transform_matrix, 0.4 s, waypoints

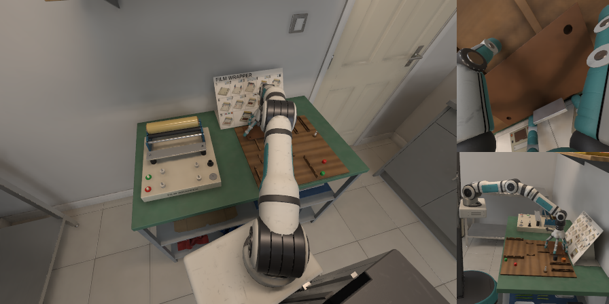R 662 -395 30, 0 0 -100, 98 -21 0, 146, tips 0 -81 146, 113 -37 129, 48 65 147, -48 65 147, -112 -36 130. Base. Camera 12 150 819, 57 -29 -77, -45 -89 0
matrix: 0.207 0.978 -0.001 0.662 0.978 -0.207 0.004 -0.395 0.004 -0.002 -1.000 0.030; gripper: 0.146; thumb: 0.000 -0.081 0.146; index: 0.113 -0.037 0.129; middle: 0.048 0.065 0.147; ring: -0.048 0.065 0.147; little: -0.112 -0.036 0.130
base: 0.000 0.000 0.000

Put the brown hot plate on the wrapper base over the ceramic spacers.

matrix: 0.207 0.978 0.000 0.662 0.978 -0.207 0.003 -0.395 0.003 -0.001 -1.000 0.029; gripper: 0.135; thumb: 0.000 -0.074 0.146; middle: 0.045 0.061 0.147; ring: -0.045 0.061 0.147; little: -0.113 -0.037 0.128
